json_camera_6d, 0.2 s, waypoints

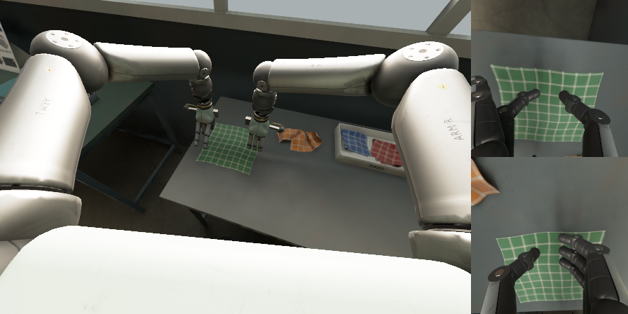R 94 -65 702, 0 55 84, -30 80 -52, 30, tips 0 -25 144, 23 23 147, 0 23 147, -23 23 146. L -121 -123 740, 0 55 84, 30 -80 52, 30, tips 0 25 145, 23 -99 132, 0 -23 147, -23 -103 129. Base. Head 5 56. Camera 1442, 0 -55 -83
{"right": {"position": [0.094, -0.065, 0.702], "rotation": [0.952, 0.254, -0.168, -0.305, 0.796, -0.524], "gripper": 0.030, "thumb": [0.000, -0.025, 0.144], "index": [0.023, 0.023, 0.147], "middle": [0.000, 0.023, 0.147], "ring": [-0.023, 0.023, 0.146]}, "left": {"position": [-0.121, -0.123, 0.740], "rotation": [-0.954, -0.251, 0.165, 0.301, -0.798, 0.523], "gripper": 0.030, "thumb": [0.000, 0.025, 0.145], "index": [0.023, -0.099, 0.132], "middle": [0.000, -0.023, 0.147], "ring": [-0.023, -0.103, 0.129]}, "base": [0.000, 0.000, 0.000], "head": [0.086, 0.978]}

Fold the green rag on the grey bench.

{"right": {"position": [0.093, -0.057, 0.716], "rotation": [0.955, 0.246, -0.165, -0.296, 0.797, -0.527], "gripper": 0.030, "thumb": [0.000, -0.025, 0.144], "index": [0.023, 0.023, 0.147], "middle": [0.000, 0.023, 0.147], "ring": [-0.023, 0.023, 0.146]}, "left": {"position": [-0.123, -0.114, 0.753], "rotation": [-0.955, -0.247, 0.163, 0.296, -0.798, 0.524], "gripper": 0.030, "thumb": [0.000, 0.025, 0.145], "index": [0.023, -0.104, 0.128], "middle": [0.000, -0.023, 0.147], "ring": [-0.023, -0.103, 0.129]}, "base": [0.000, 0.000, 0.000], "head": [0.086, 0.978]}
